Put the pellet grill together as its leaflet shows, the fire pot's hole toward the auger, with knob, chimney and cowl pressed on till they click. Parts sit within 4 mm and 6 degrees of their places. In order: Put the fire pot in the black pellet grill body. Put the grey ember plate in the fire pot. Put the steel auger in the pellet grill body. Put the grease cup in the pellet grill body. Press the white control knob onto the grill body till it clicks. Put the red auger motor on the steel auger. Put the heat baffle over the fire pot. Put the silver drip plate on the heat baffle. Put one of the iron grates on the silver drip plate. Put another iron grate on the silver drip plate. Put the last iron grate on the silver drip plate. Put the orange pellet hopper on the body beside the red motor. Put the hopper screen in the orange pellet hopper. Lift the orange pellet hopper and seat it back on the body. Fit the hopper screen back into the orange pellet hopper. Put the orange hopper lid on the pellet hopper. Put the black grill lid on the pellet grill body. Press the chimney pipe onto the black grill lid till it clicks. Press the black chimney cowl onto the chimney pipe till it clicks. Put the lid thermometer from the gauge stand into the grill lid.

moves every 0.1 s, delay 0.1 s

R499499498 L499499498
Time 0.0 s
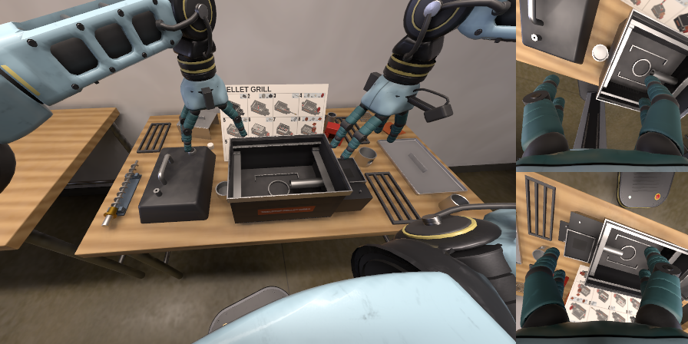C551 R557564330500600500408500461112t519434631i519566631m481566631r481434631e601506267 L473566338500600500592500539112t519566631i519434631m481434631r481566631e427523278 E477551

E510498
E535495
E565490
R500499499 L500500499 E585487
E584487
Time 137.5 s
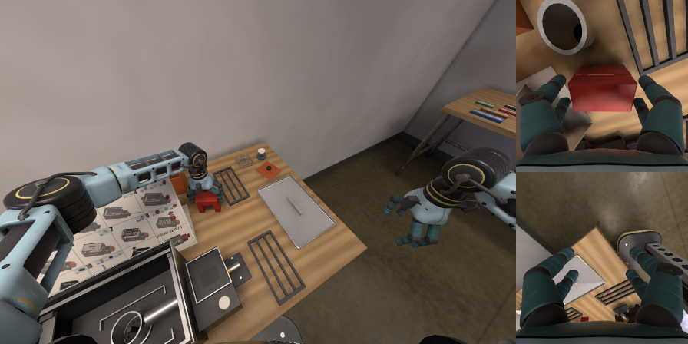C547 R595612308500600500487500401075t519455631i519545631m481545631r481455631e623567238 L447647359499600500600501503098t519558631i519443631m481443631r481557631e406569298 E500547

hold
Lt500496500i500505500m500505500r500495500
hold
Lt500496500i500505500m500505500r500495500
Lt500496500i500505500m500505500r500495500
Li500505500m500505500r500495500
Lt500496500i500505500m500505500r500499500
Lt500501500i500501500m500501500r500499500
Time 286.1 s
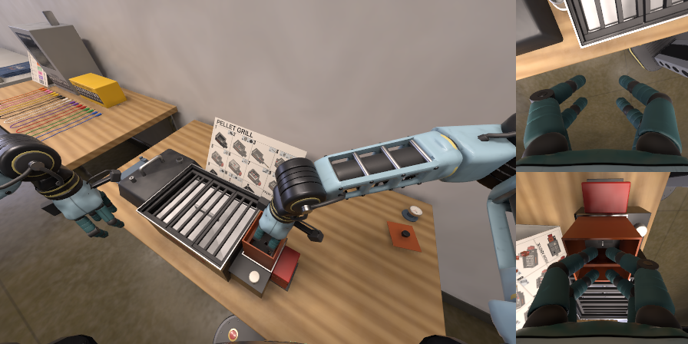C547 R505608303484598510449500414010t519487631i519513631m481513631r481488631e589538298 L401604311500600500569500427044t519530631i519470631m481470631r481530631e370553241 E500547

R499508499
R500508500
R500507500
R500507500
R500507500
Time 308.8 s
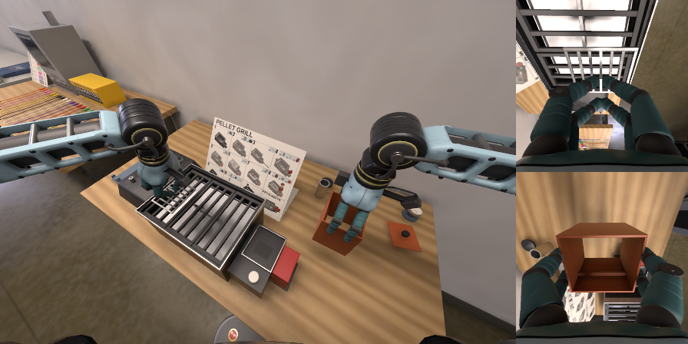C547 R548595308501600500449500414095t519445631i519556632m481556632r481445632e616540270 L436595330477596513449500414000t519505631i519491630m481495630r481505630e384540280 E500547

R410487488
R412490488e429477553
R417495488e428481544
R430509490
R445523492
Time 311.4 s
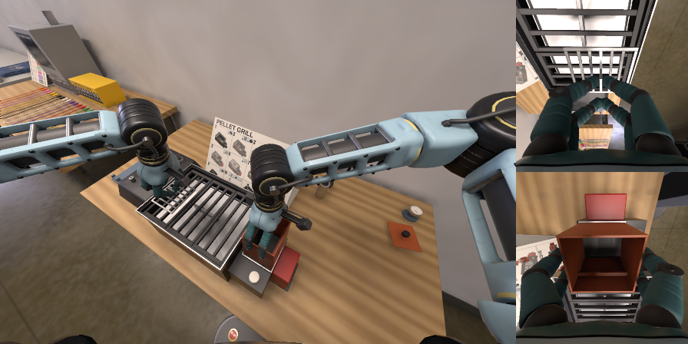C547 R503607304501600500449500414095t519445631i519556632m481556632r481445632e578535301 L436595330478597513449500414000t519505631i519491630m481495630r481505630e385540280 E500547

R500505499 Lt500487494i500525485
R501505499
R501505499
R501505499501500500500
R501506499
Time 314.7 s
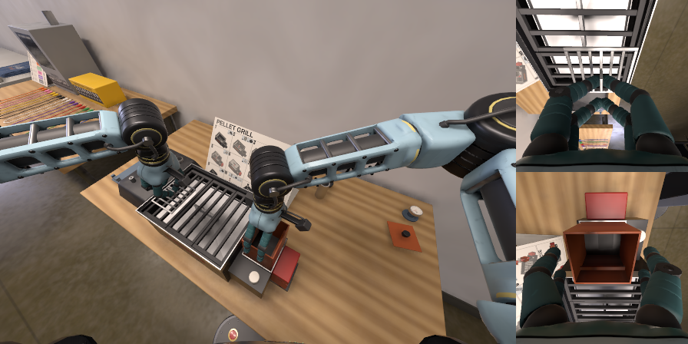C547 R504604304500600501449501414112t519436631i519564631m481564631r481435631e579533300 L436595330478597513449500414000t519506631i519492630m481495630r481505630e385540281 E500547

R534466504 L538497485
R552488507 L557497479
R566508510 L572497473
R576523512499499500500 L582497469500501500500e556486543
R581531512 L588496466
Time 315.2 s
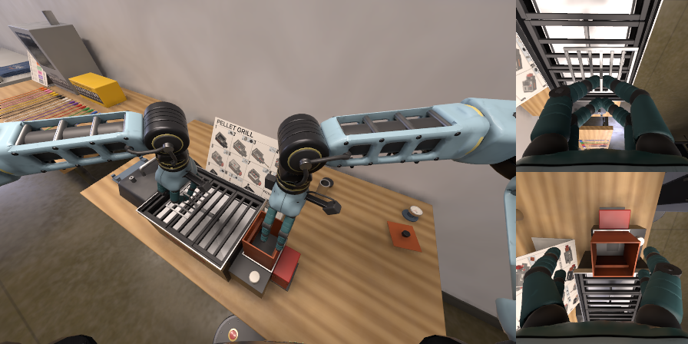C547 R519596307500600501449501414112t519436631i519564631m481564631r481435631e597534291 L453594324477596514449500414000t519506631i519492630m481495630r481505630e397537292 E500547

R583535512 L590496465
R583536511e554526445 L589497464
R583537511 L584502466
R583537511 L576508469501501499500
R583537512 L560514475
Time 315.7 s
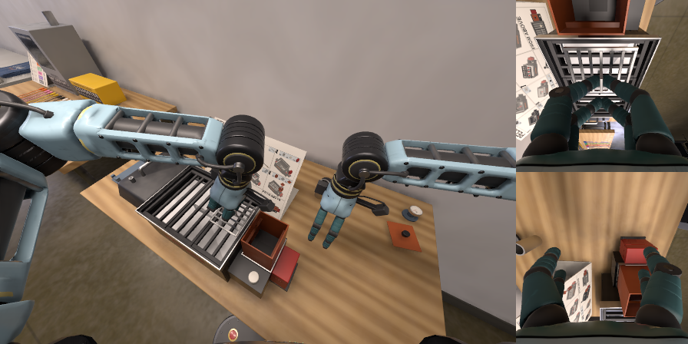C547 R549609312499600500450499414112t519436631i519564631m481564631r481435631e616544271 L485593311476596514448500415000t519506631i519492630m481495630r481505630e425534304 E500547

R584537512 L544518481
R583537512 L526517488
R583536512 L512514493
R583536512
R584537511501499499500
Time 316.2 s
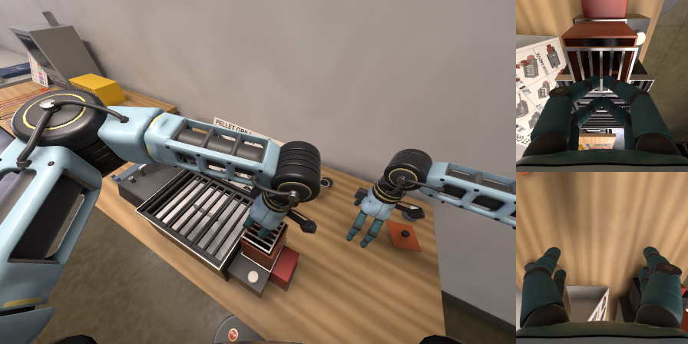C547 R580622317499600500450499414112t519436631i519564631m481564631r481435631e623552254 L499599305477596515447501415000t519506631i519492630m481495630r481505630e437536307 E500547

R584537512
R585537512
R584536512
R580534511
R571530510e497502517
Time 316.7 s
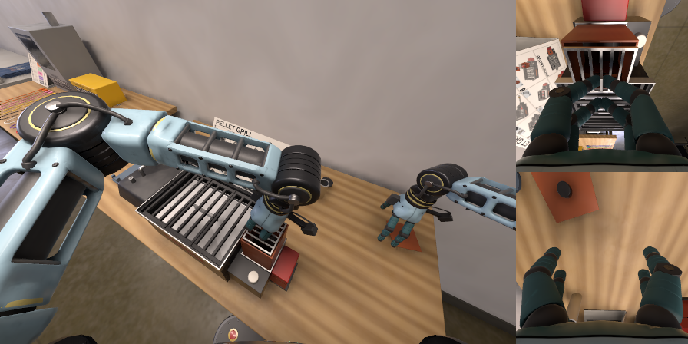C547 R611636322498600500451499413112t519436631i519564631m481564631r481435631e623554252 L500600305477596515447501415000t519506631i519492630m481495630r481505630e437536307 E500547

R558524508e496501519
R541516506
R526509503
R514504501
hold
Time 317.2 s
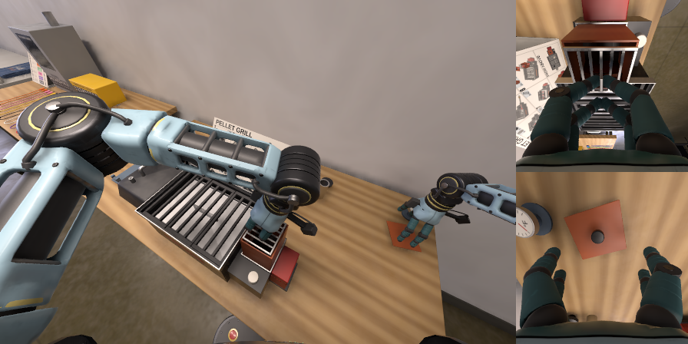C547 R630644324499600500450499413112t519436631i519564631m481564631r481435631e622554256 L500600305477596515447501415000t519506631i519492630m481495630r481505630e436536306 E500547

R502500499500500499500
hold
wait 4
R498499499
R497498499
hold
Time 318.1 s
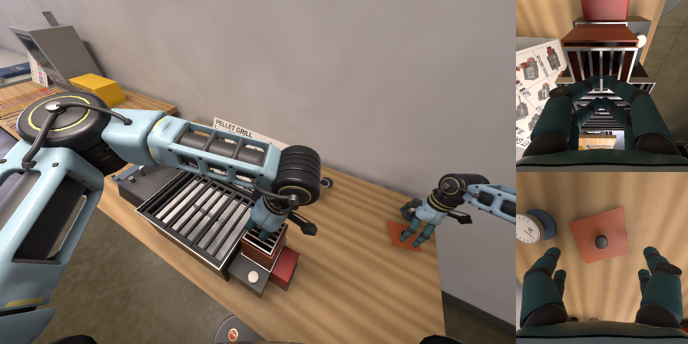C547 R631645324500600500451500413112t519436631i519564631m481564631r481435631e622554257 L500600305477596515447501415000t519506631i519492630m481495630r481505630e437536306 E500547

hold
hold
hold
L499500500499499500500
L499500500498499499500
L499501501497499499500
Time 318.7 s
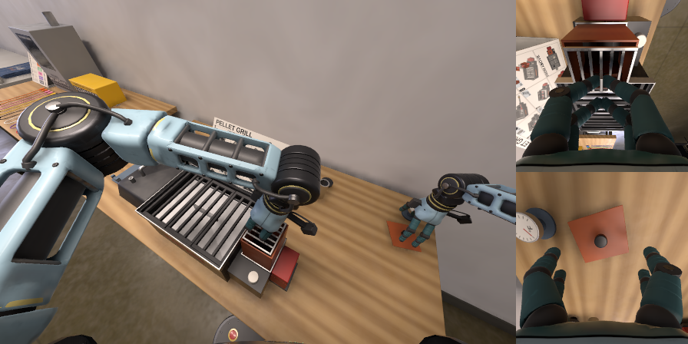C547 R630645324500600500451500413112t519436631i519564631m481564631r481435631e622554256 L500600305477596515448500415000t519506631i519492630m481495630r481505630e437536307 E500547

L500501501
L499502500
L499503499499500500500
L499504499
L499505499
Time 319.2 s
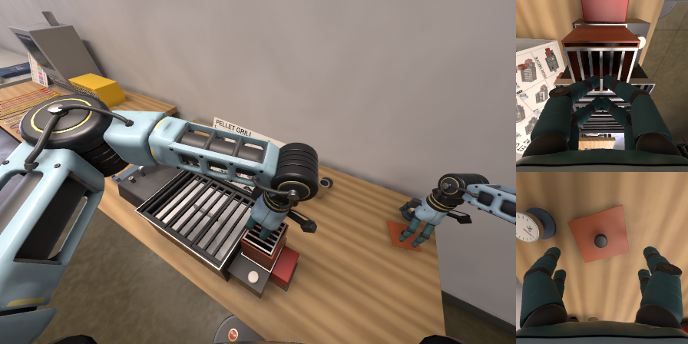C547 R630645324500600500451500413112t519436631i519564631m481564631r481435631e622554256 L500601306478597512448498415000t519506631i519492630m481495630r481505630e436537307 E500547

L499505499
L499505499
L499505499
L499504499
L499503499
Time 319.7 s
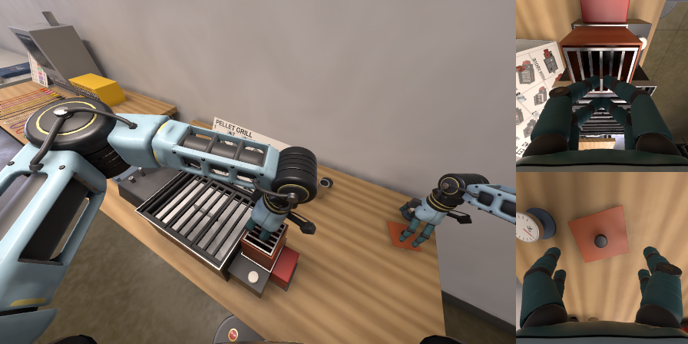C547 R630645324500600500451500413112t519436631i519564631m481564631r481435631e622554256 L500603306478597511448498415000t519506631i519492630m481495630r481505630e436539307 E500547

hold
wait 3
L499500499
L499502499
L499505499
L499506499
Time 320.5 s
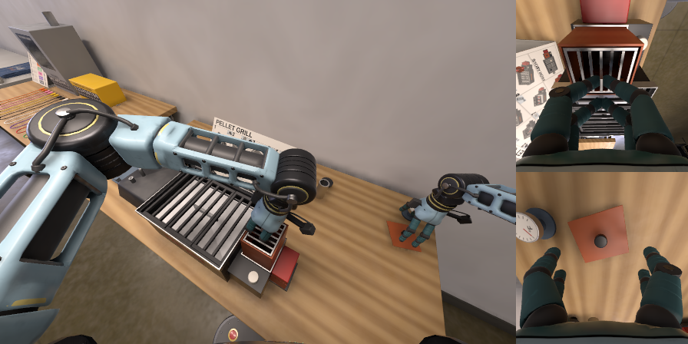C547 R630645324500600500451500413112t519436631i519564631m481564631r481435631e622554256 L500604306478597511448498415000t519506631i519492630m481495630r481505630e437539307 E500547

L499507498
L499507498
L499508498
L499508499
L499508499
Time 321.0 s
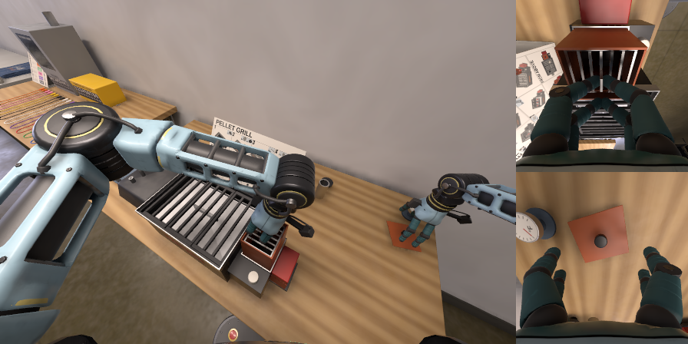C547 R630645324500600500451500413112t519436631i519564631m481564631r481435631e622554256 L500607306478597511448498415000t519506631i519492630m481495630r481505630e437540307 E500547

L499507499
L499507499
L499506499
L499506499
L499505499
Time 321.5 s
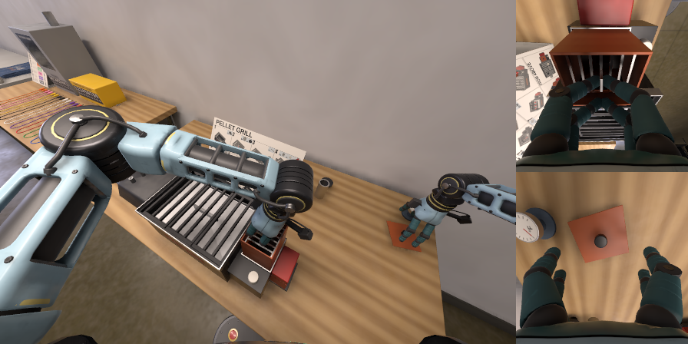C547 R630645324500600500451500413112t519436631i519564631m481564631r481435631e622554256 L500610306478597512448498415000t519506631i519492630m481495630r481505630e437542308 E500547

L499505499
L499504499
L499503499
hold
L499499499
hold
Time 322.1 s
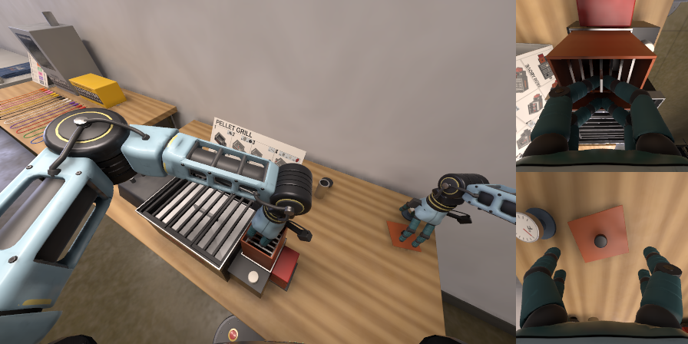C547 R630645324500600500451500413112t519436631i519564631m481564631r481435631e622554256 L500612306478597511448498415000t519506631i519492630m481495630r481505630e437542308 E500547

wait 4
R499497499t500503500i500497500m500497500r500503500 Lt500489495i500521488m500518490r500482490
R499496499t500512500i500488500m500488500r500511500 L498500499t500495498i500509495m500508496r500492496
R499497499t500512500r500511500 Lt500501500i500499500m500499500r500501500
R499500499t500511500i500489500m500489500r500510500 Lt500503500i500497500m500497500r500503500
Rt500511499i500490499m500489499r500510499 L499499499t500505500i500496500m500496500r500504500
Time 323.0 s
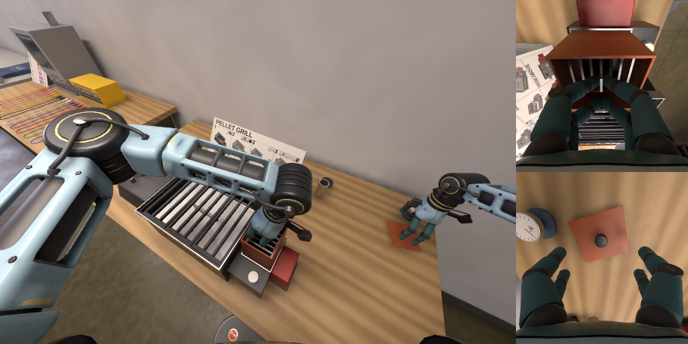C547 R630644325500600500451500413091t519447631i519554632m481554632r481445632e622554256 L500612306478597511448498415001t519507631i519490631m481493630r481507630e437542308 E500547

Rt500511500i500489500m500489500r500510500 L499497499t500509500i500493500m500494500r500507500
Rt500512500i500489500m500489500r500510500 L498491499t500507500m500494501
Rt500512500i500488500m500488500r500511500 L496484500500498499500t500504500i500498501m500495501r500505501
Rt500512500i500489500m500488500r500511500 L488478505500493499500
Rt500505500i500489500m500489500r500511500 L478474510499486498500i500501500m500498500r500502500
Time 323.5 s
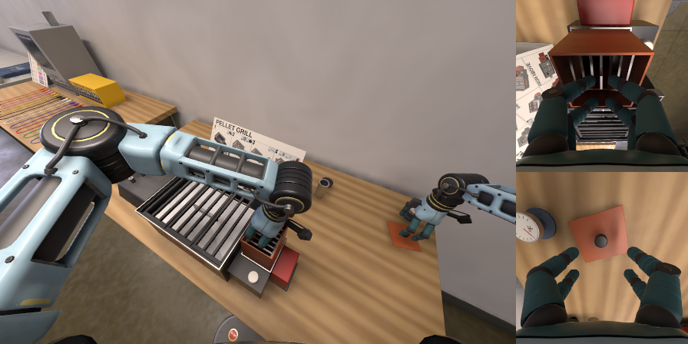C547 R630645324499600500451500413058t519465631i519539631m481538631r481460632e622554256 L499609306478597511449498414016t519516631i519484631m481486631r481514631e436541307 E500547

Rt500504500i500495500m500495500r500510500 L461475520499475496500
Ri500495500m500496500r500505500 L446479527498466495500m500499500r500501500
Ri500497499m500497499r500502499 L433483533499458493500
Rt500506499i500490498m500490498r500508498 L426486536499453493500
Rt500501500i500499500m500499500r500502500 L422488538501450493500
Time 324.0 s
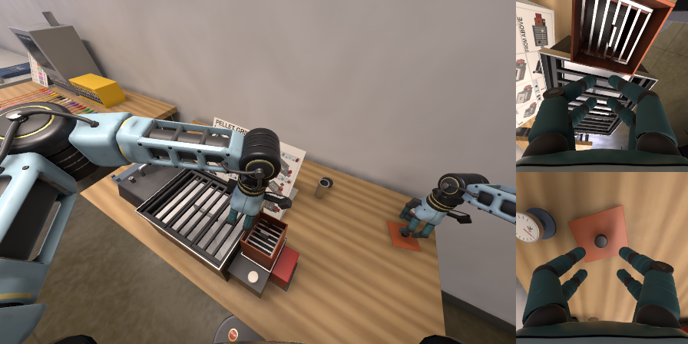C547 R630645324499600500451500413043t519471631i519530631m481529631r481470631e622554256 L483601315482598502483499401015t519516631i519485631m481485631r481515631e414539303 E500547

Rt500499500 L421489538502449493500
L420489539503449493500e443502463
L420489538503449493500
L420489538504449494500
L422490537505451495500
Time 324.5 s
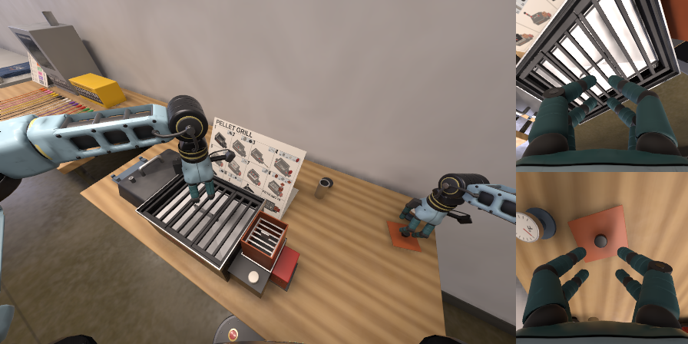C547 R631645324499600500451500413042t519471631i519529631m481529631r481471631e622554256 L455596330494600495547499412015t519516631i519485631m481485631r481515631e392541289 E500547

L430491533505456496500
L442492527505463498500
L459494519504474499500
L466497506503481500500
L434504470502474500500
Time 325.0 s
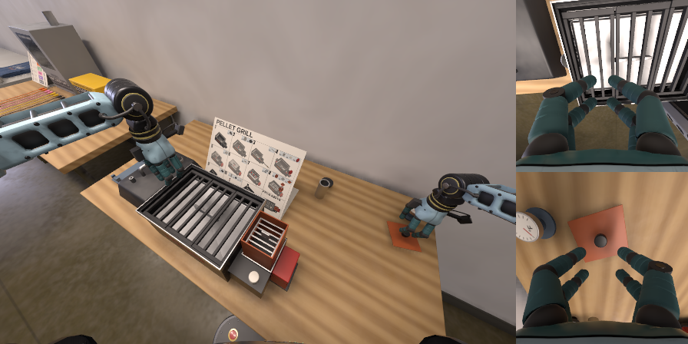C547 R631645324500600500451500413042t519471631i519529631m481529631r481471631e622554256 L432593341500600499584499446015t519516631i519485631m481485631r481515631e384542281 E500547

L396510434501464501500
L399511429501466500500
L430508447500477500500
hold
L491502492
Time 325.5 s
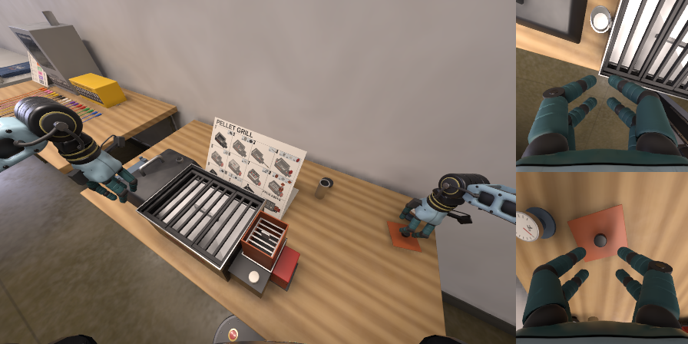C547 R631644325500600500451500413042t519471631i519529631m481529631r481471631e623555257 L405596326501600502597499477015t519516631i519485631m481485631r481515631e372549256 E500547

hold
hold
R500501498t500504500i500496500m500496500r500504500
R500505498t500503500i500494499m500495499r500506499
R502515500t500503500i500497500m500497500r500503500
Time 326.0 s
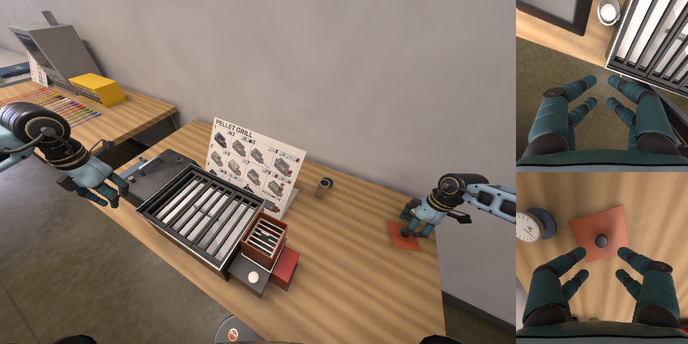C547 R631645324500600500451500413041t519472631i519528631m481528631r481472631e622554257 L402596323500600501598500480015t519516631i519485631m481485631r481515631e371549253 E500547

R503525502t500504499i500493498m500493498r500507498
R503532502t500501500i500500501m500500501r500499500
R502532501501500499500i500501500m500501500r500499500 L500500499
R501524500
R500515499m500501500
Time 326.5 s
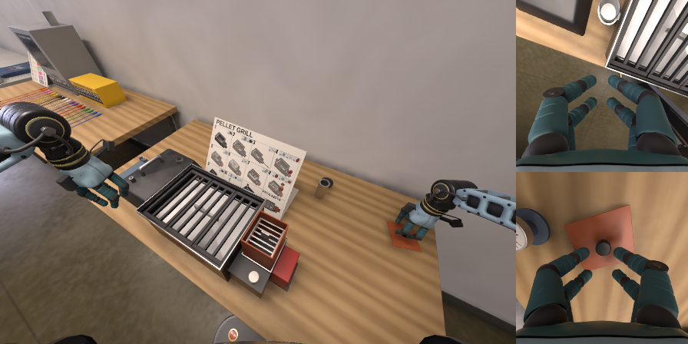C547 R632654325499600500450499413032t519475631i519524631m481524631r481476631e621557262 L402597323500600500598500480015t519516631i519485631m481485631r481515631e371549253 E500547

hold
hold
R500501499
hold
hold
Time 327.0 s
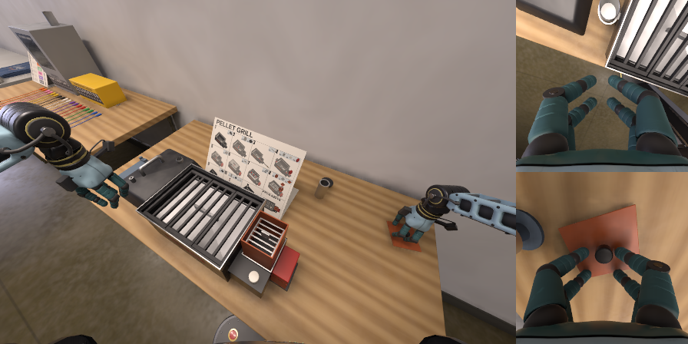C547 R632658325500600500450501413034t519475631i519525631m481525631r481476631e620558263 L402597323500600500598500480015t519516631i519485631m481485631r481515631e371550253 E500547

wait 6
Rt500511500i500489500m500489500r500511500
hold
Rt500505500i500495500m500495500r500505500
Rt500500499i500497498m500497498r500502498
Rt500505497i500489495m500492496r500508496
